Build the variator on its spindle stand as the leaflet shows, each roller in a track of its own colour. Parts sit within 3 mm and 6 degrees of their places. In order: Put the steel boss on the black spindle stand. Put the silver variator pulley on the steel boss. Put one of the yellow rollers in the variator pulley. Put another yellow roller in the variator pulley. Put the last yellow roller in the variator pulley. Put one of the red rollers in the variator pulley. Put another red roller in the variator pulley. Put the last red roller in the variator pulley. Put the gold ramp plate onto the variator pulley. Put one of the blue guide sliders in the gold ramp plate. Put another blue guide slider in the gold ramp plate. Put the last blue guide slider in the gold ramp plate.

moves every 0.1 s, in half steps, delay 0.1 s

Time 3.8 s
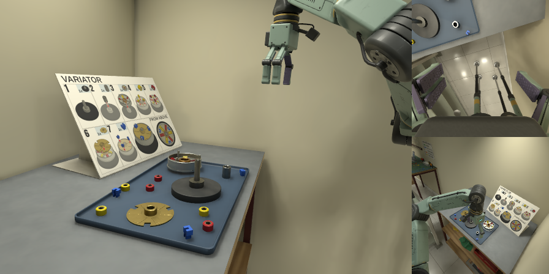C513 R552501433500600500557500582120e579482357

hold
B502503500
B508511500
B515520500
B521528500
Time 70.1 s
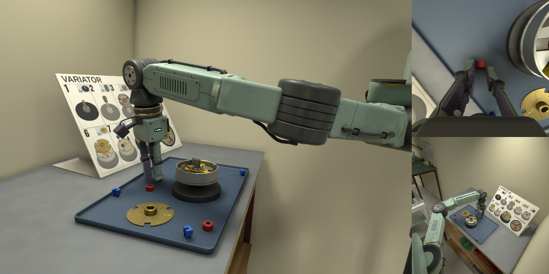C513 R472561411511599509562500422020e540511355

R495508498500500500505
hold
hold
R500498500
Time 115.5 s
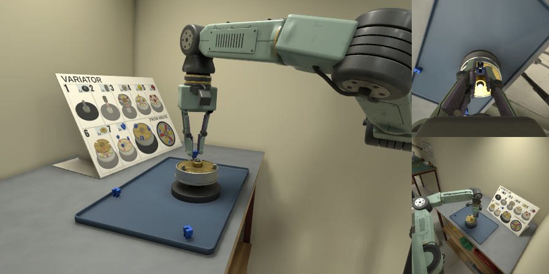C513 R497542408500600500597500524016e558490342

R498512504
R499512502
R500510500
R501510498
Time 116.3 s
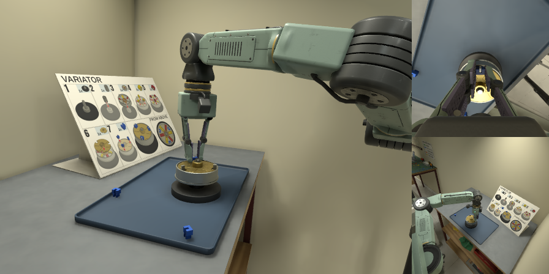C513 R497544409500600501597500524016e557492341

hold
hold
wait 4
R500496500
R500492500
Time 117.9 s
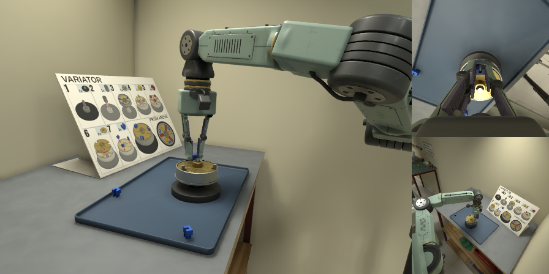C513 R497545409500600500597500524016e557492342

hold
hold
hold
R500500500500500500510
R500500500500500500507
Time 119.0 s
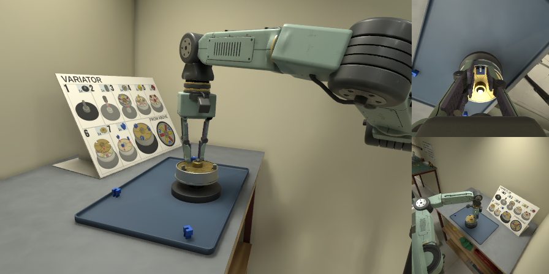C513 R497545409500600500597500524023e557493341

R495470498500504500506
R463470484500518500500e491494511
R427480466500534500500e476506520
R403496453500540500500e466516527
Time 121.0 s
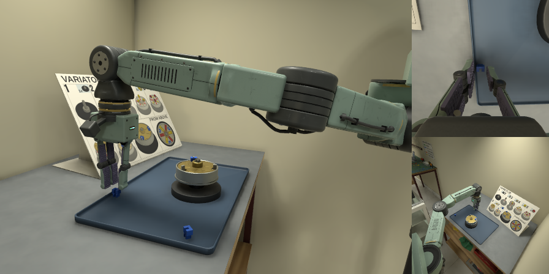C513 R455558388500600500594500465023e540507357

R500514500
hold
R500502500
R500500500500500500494
hold
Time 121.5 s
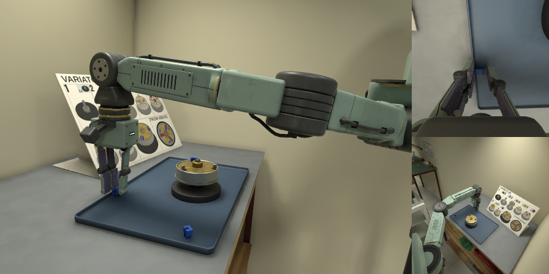C513 R455560388500600500593500464022e540508357

hold
hold
R500500500500500500493
hold
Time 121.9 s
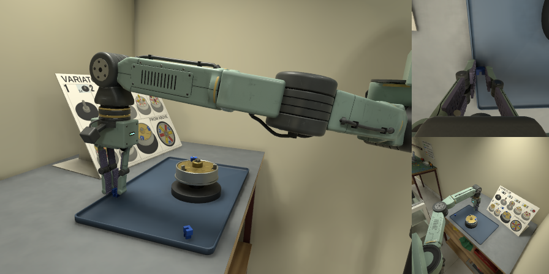C513 R455560388500600500593500464016e539508357

R500500500500500500494
hold
hold
hold
R500484500500498500500
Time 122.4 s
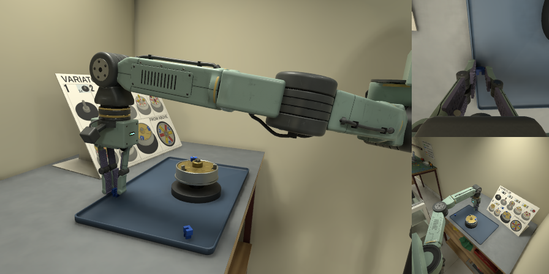C513 R455560388500600500593500464016e539508357

R504466500500492500500
R518440504500476500500e511460496
R537424505500456500500
R558428508501440498500
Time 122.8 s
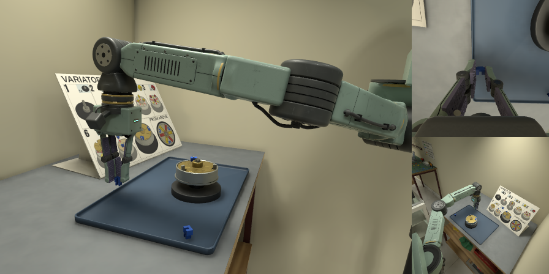C513 R459548389499600500598501481016e542501355

R576444511501432498500
R588458514501428498500e554462452
R597468514501428498500e558460451
R597476514502430496500e559466456
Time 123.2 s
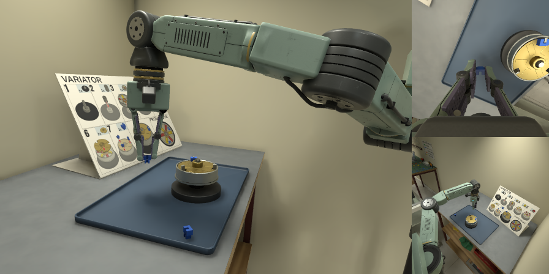C513 R477539392499600499595501532016e553493345

R598482515502428496500e561466459
R598488516503426497500e561466465
R596492516501426498500e555484465
R586500513501426498500e545500467
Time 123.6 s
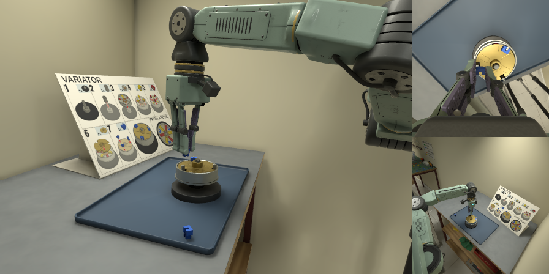C513 R498536395499600499565501576016e566487337

R572510510502428496500e540500474
R549518508502446496500e522512479
R526522505501468498500e503528484
R508518501e496526489
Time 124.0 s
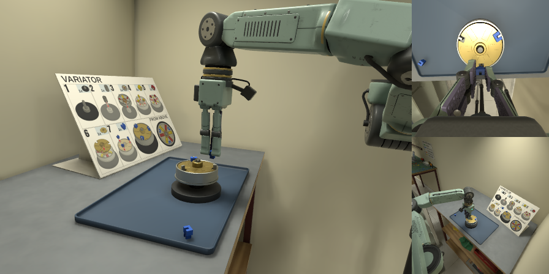C513 R509539396500600500531500595016e571489332

R500508500500496500500
hold
hold
hold
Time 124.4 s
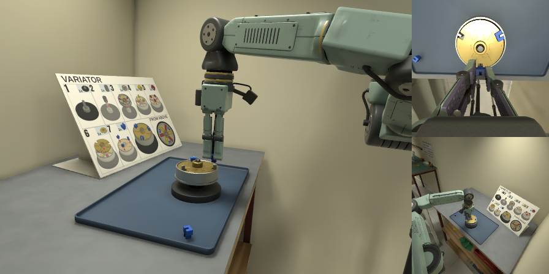C513 R509540396500600500529500596016e571490332

R499502502
R499506502
R497510501
R498512499
R501510498
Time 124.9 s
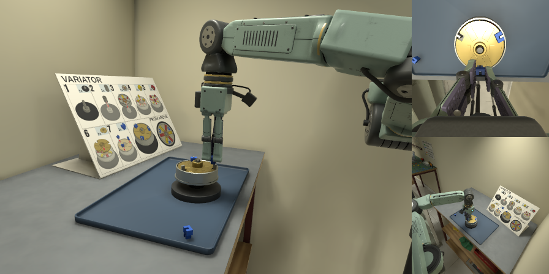C513 R508542396500600500529500596016e570491332

R503510497
R503510497
R503512499
R500512500
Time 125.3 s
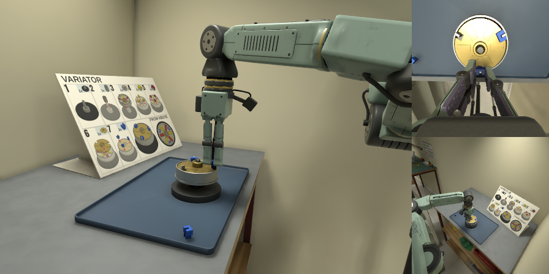C513 R509544396500600500529500596016e571493331

R499512502
R499508502
hold
hold
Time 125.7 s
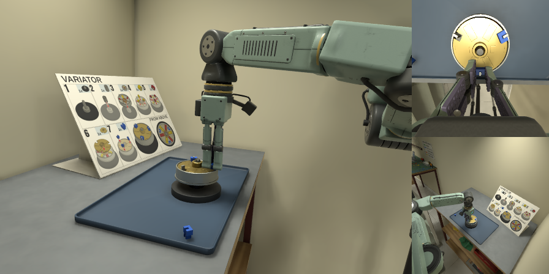C513 R509546396500600500529500596016e570493331

hold
R500500500500498500510
R500500500500498500507
hold
hold
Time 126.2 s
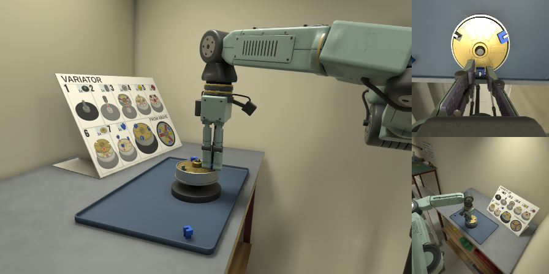C513 R509546396500600500528500596023e570493331

hold
hold
R500482500
R498468495502498501506
R488468462500478500500e522482494
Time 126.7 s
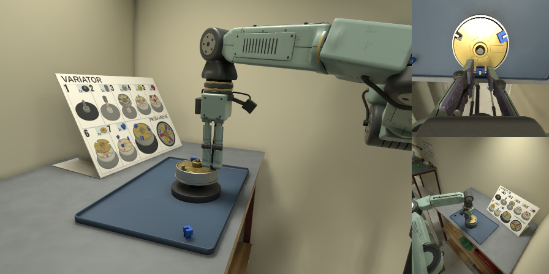C513 R509542396500600500528500596023e571492331

R479482423501458498500e534486487
R474498399501450498500e539496480
R472510390500452500500e537504479
R472520390499454502500e532510481
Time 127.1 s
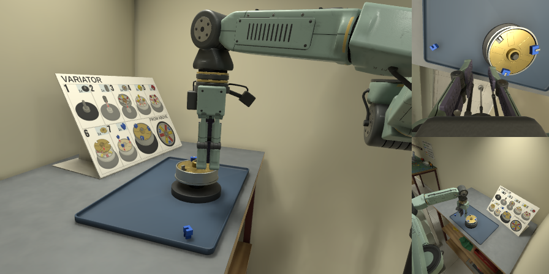C513 R503541376500600501494499600029e578491327

R471528391499454502500e524514484
R474542399498454499500e517520486
R478554416498458499500e510524487
R486554448499470502500e507522490
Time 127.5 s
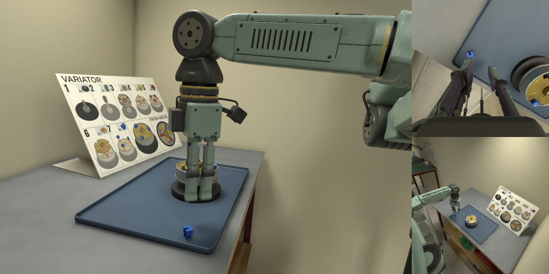C513 R498549355501600501462500593029e582495324

R494542478499484502500
R500522496
R500508500
hold
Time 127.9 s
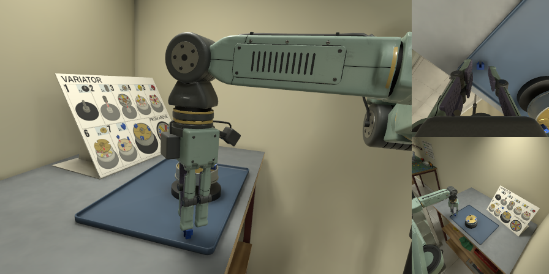C513 R497555352500600500456500590029e583498323

hold
R499504502500500500497
R499510502500502500500
R500518500500502500495
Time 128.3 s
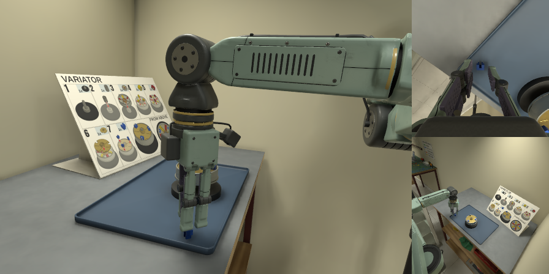C513 R497556353500600500456500590026e583498323

R500520500500502500500
R500518500
R500514500
hold
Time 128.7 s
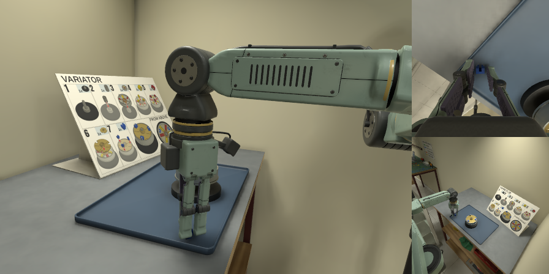C513 R497560353500600500457500590023e582500323

hold
R500500500500500500493
hold
hold
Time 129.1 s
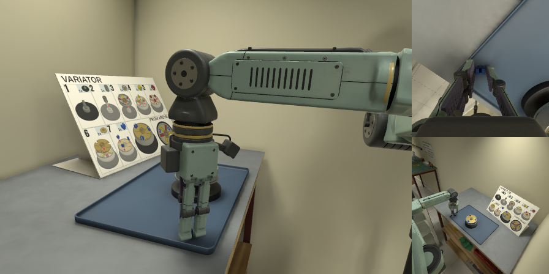C513 R497560353500600500457500590016e582501322

hold
R500498500500500500493
hold
R500500500
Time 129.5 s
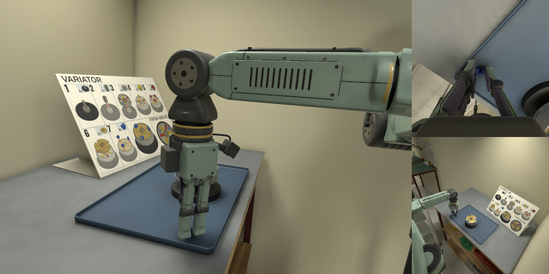C513 R497560353500600500457500590016e582501322

R500500500500500500504
hold
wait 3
R499486502
R500466504500498500500
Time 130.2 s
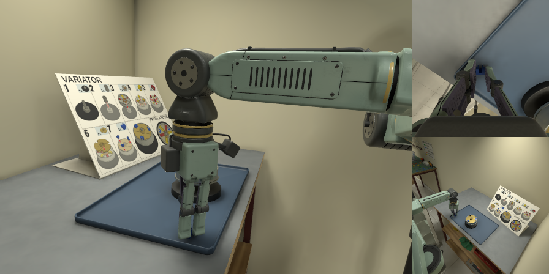C513 R497559353500600500457500590016e582500323

R498440519500494500500e494464513
R495424537500490500500e487452520
R492428564498484499500
R488442587500482500500
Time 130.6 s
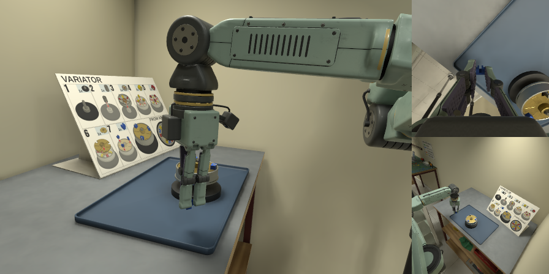C513 R496545361500600500450500587016e580492327

R487458599501482498500
R485468605501480498500e447484536
R486482603500480500500e444500534
R487494595500480500500
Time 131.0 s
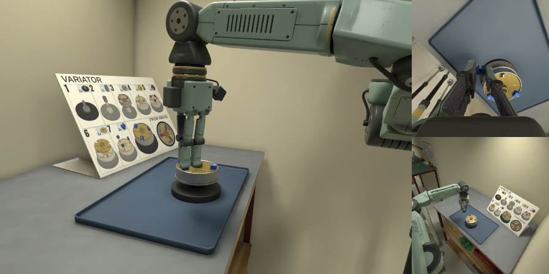C513 R493538382500600500438501579016e569488334

R490508568502484501500
R496514535502490501500
R499514513502494501500
hold
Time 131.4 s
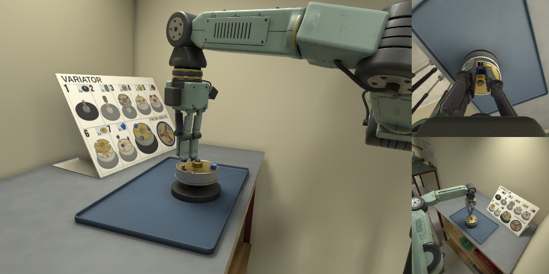C513 R492540392500600500431500573016e563489338

hold
hold
R500502500
R502504501
R502508501500502500500
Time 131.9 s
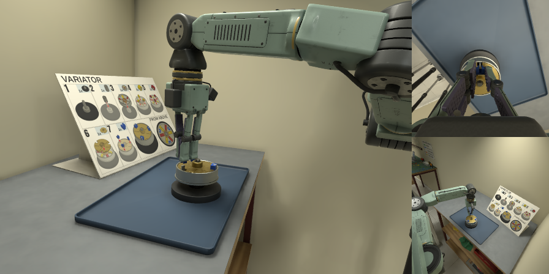C513 R492540392500600500431500573016e563489338

R502510501
R500510500
R499510497
R499512497
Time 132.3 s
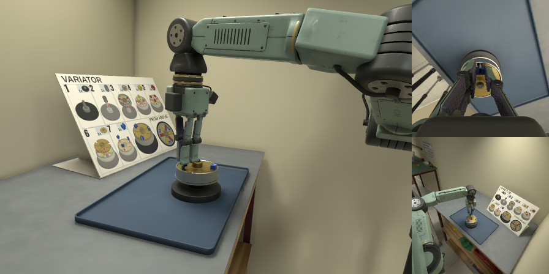C513 R492542392500600500432500573016e563490337

R499512497
R498512499
R500512500
R501510503
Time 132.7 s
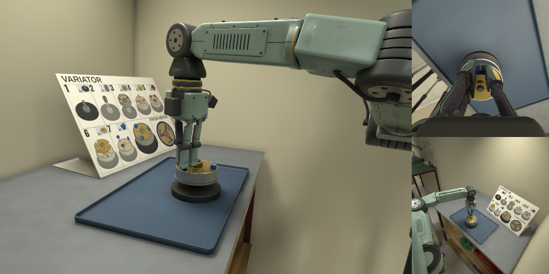C513 R492544392500600500432500573016e563491337

R502510501
R498500499
hold
R500500500
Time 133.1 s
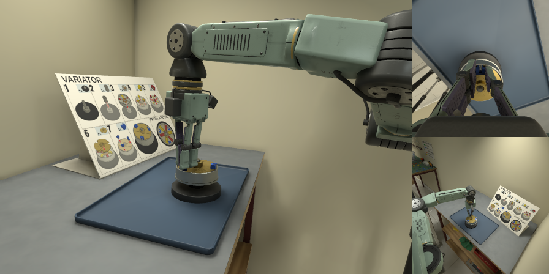C513 R492544392500600500432500573016e563491337

hold
hold
hold
R501498498
R500494500
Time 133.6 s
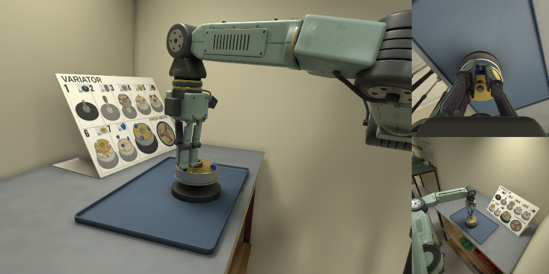C513 R492544392500600500432500573016e563491337

R502492501
R502494501
hold
hold
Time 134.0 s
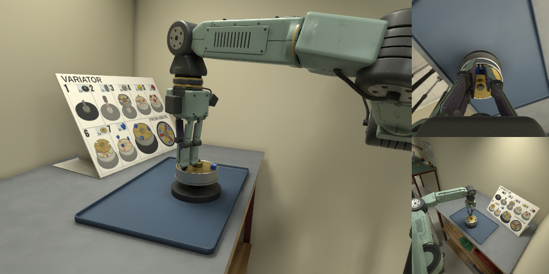C513 R492543392500600500432500573016e563491337

R499504497
R499508497
R500510500
R499510502
R499508502
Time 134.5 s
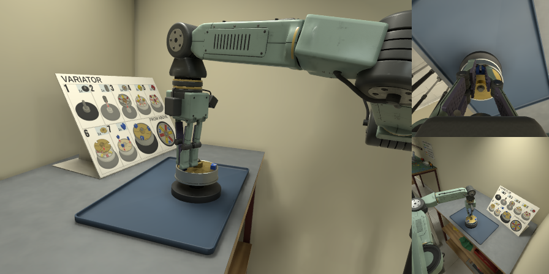C513 R492545392500600500432500573016e563492336

R500506500
hold
hold
hold
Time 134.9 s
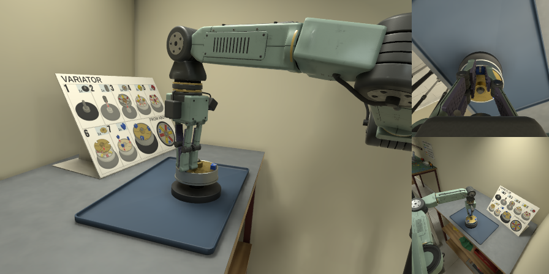C513 R492546392500600500432500573016e563492336

R500500500500500500510
R500500500500500500507
hold
hold
hold
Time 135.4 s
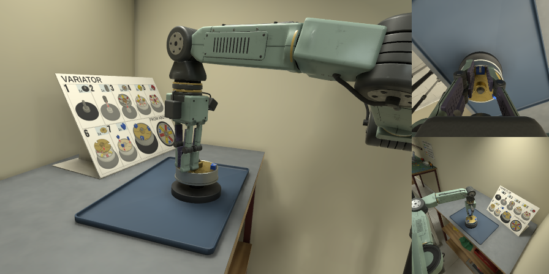C513 R492546392500600500432500573023e563492336

hold
R500492500
R500482500500500500540
R502466501500500500540
R501452503500500500540
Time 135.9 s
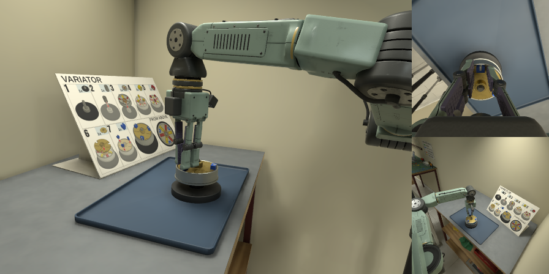C513 R492542392500600500432500573029e563491337

R501446503500500500540e503470512
R503446503500500500534e503470512
R508446508e499488508
R511446509e491502505
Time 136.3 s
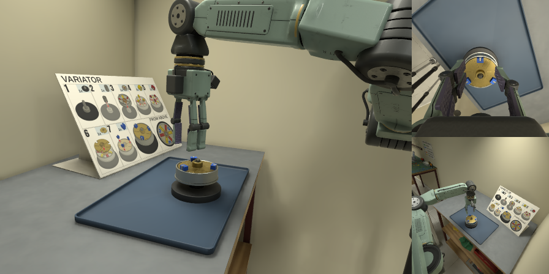C513 R493530393500600500432500573063e564486339

R514450513e493498506
R515456515e492498508
R512468512e493498506
R508480508
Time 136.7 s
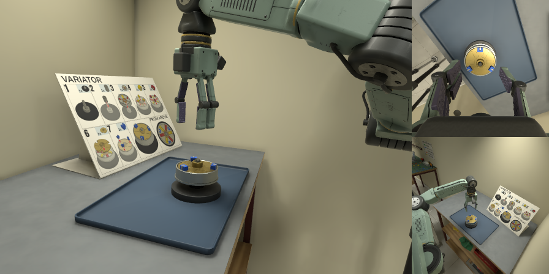C513 R496520396500600500432500573070e562486340

R503490503
hold
hold
hold
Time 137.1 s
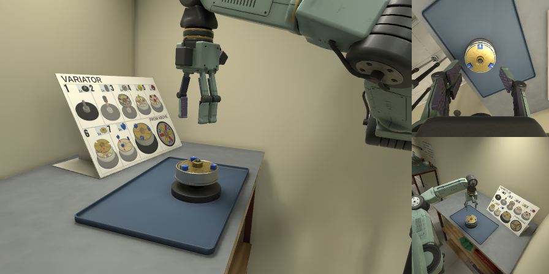C513 R497519396500600500432500573070e562485340

hold
hold
hold
hold
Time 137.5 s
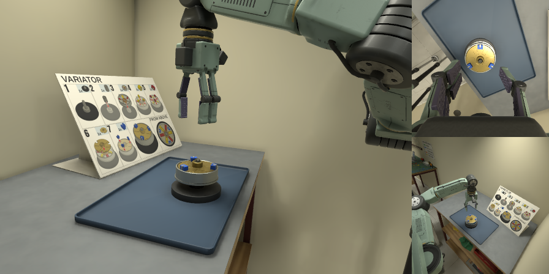C513 R497519396500600500432500573070e562485340

hold
hold
hold
hold
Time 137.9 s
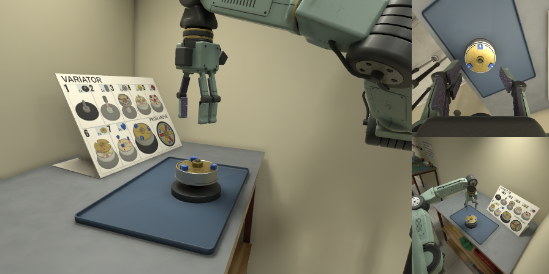C513 R497519396500600500432500573070e562485340

done
